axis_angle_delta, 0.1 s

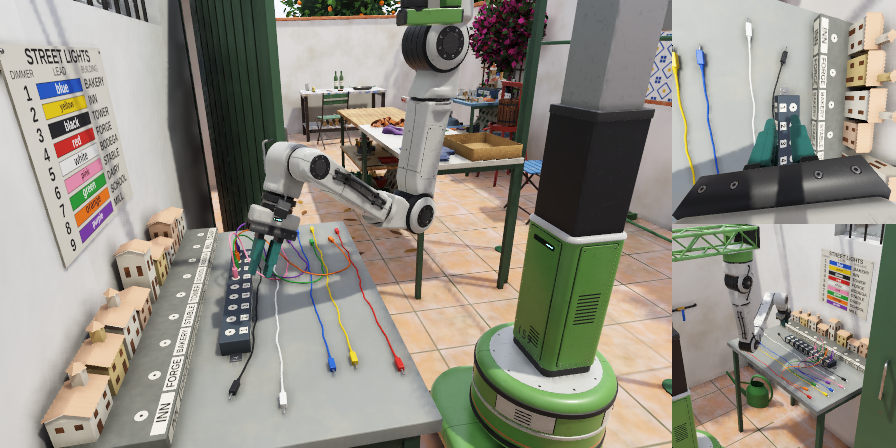R 737 174 164, 34 29 -90, 90 19 40, 21. Base. Camera 681 929 562, -12 -92 -38, -99 15 -3

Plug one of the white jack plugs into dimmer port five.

position: -1.3 4.7 -2.0; rotation: 0.91 0.41 0.10 14.4
base: 0.0 0.0 0.0
